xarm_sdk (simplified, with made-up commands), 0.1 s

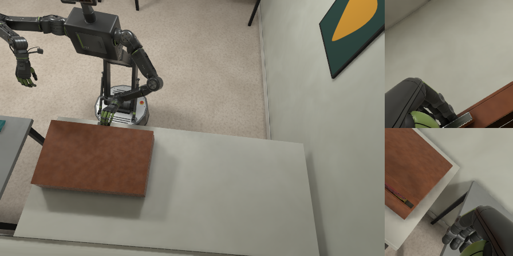R 415 -249 303, 0 0 -100, 99 16 0, 28, tips 15 25 124, 21 68 126, 4 68 125, -12 69 121, -28 70 109. L 525 156 140, 94 -7 -33, -33 -1 -94, 8, tips 16 -34 125, 20 -56 126, 5 -58 125, -12 -57 121, -28 -57 109. Base. Camera 1127 684 1516, -45 2 -90, -16 98 10
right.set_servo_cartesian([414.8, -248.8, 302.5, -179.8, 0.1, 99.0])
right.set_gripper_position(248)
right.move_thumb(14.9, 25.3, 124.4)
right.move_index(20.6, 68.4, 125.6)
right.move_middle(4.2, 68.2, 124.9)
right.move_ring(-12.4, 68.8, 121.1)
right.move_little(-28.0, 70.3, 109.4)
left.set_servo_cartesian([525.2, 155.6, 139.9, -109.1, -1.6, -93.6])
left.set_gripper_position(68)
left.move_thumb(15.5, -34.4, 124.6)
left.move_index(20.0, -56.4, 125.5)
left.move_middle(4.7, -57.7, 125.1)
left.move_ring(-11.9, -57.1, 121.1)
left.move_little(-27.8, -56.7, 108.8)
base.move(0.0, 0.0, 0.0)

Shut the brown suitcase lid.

right.set_servo_cartesian([414.7, -248.7, 302.6, -179.8, 0.2, 99.0])
right.set_gripper_position(245)
right.move_thumb(15.0, 25.3, 124.4)
right.move_index(20.7, 69.2, 125.6)
right.move_middle(4.2, 68.3, 124.9)
right.move_little(-28.0, 70.5, 109.4)
left.set_servo_cartesian([526.1, 158.0, 134.0, -108.7, -1.0, -93.1])
left.set_gripper_position(0)
left.move_thumb(15.1, -57.3, 115.7)
left.move_index(20.4, -44.6, 121.0)
left.move_middle(3.9, -54.7, 123.5)
left.move_ring(-11.7, -55.6, 120.5)
left.move_little(-27.9, -56.5, 108.7)
